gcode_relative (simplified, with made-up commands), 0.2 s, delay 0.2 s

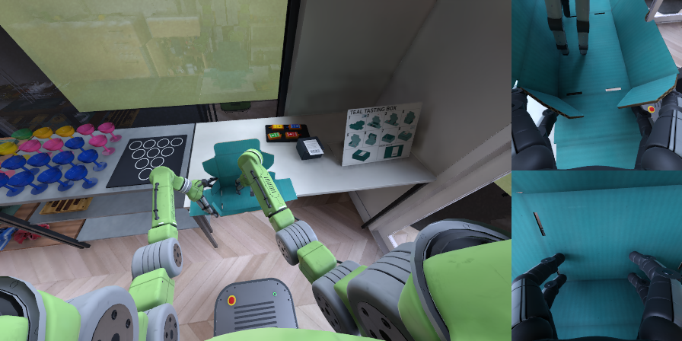R 562 -37 781, 18 1 -98, -3 100 1, 94, tips 19 -55 147, 18 56 147, -18 58 147, -18 -58 147. L 520 126 789, 0 -66 -75, -100 7 -6, 126, tips 19 92 136, 18 -98 132, -18 -60 147, -18 66 148. Base. Head -7 52. Camera 101 -10 1500, 62 -7 -78, -12 -99 0

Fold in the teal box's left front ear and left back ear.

T1 G91 G1 X0.4 Y0.5 Z-0.3 A0.0 B0.0 C0.0 S108.5
T1 M100 (thumb) -0.4 -1.4 0.2
T1 M100 (index) 0.0 1.3 -0.8
T2 G91 G1 X-0.2 Y-1.2 Z5.6 A-0.1 B1.8 C0.4 S126.1
T2 M100 (ring) 0.0 1.0 -0.4
